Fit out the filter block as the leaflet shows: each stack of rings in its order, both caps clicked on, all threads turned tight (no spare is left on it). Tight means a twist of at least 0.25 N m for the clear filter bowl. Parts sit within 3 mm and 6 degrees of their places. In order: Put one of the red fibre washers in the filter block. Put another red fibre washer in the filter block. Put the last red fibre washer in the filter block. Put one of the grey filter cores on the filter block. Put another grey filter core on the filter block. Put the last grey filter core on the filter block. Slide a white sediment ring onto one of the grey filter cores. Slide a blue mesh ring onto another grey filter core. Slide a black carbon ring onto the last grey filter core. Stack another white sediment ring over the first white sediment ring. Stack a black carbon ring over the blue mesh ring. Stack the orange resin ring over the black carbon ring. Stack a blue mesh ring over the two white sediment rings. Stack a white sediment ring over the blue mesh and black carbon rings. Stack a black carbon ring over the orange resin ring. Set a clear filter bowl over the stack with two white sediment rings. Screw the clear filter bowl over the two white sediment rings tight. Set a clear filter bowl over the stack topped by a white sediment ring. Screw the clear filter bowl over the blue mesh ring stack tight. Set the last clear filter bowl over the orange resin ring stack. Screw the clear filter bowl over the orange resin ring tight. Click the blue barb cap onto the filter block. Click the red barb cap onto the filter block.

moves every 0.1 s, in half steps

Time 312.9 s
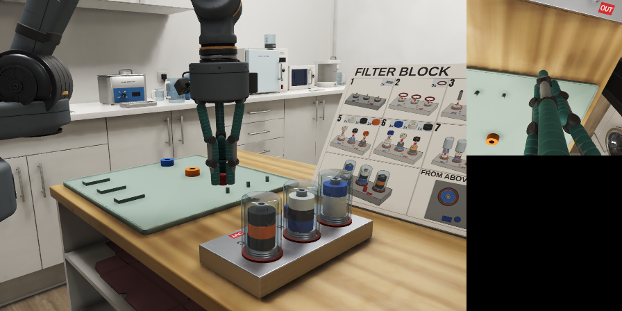C514 R498550419500600500510500400015e450441417

R536486403498492500500
R536486403500490500500
R536488403500490500500
R532496409498492500500
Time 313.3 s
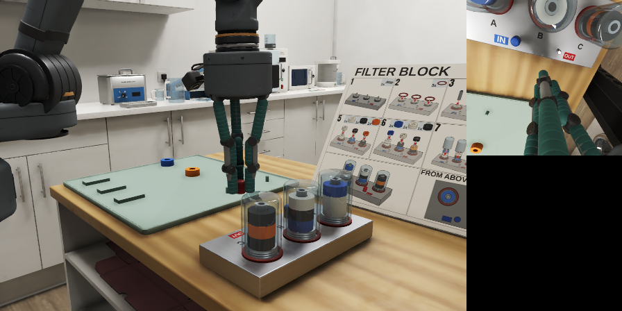C514 R506547398500600501517501401015e456441405

R529508421498494498500
R520526450498496498500
R506536477
R502524496498498498500
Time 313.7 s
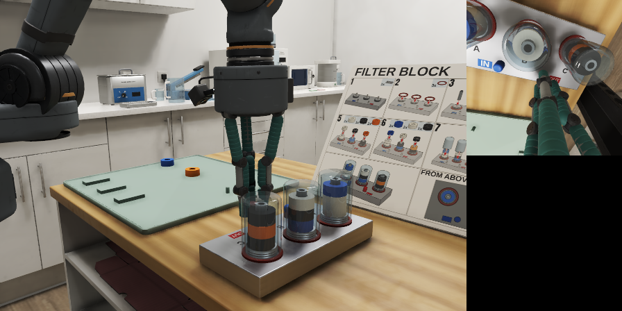C514 R509553388500600500519500402015e463444398

hold
R500500500500500500500
hold
hold
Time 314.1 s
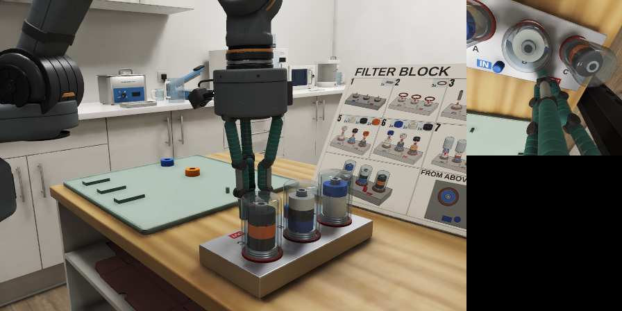C514 R509553388500600500520500402015e463444398

R500504500
R500508500
R500510500
R500510500
